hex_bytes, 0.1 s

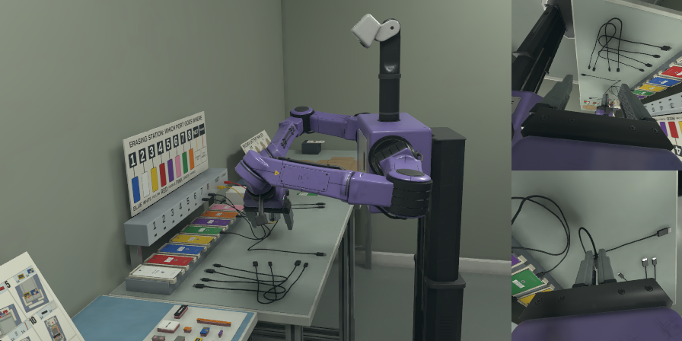R 37 581 1671, 0 100 0, 86 0 -51, 11. L 21 450 1247, 17 82 55, -96 0 29, 84. Base. Camera 691, -1 24 97, 100 5 0

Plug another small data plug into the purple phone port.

80775580E7F67FC9B4FFF8008008008008008001B4800800800
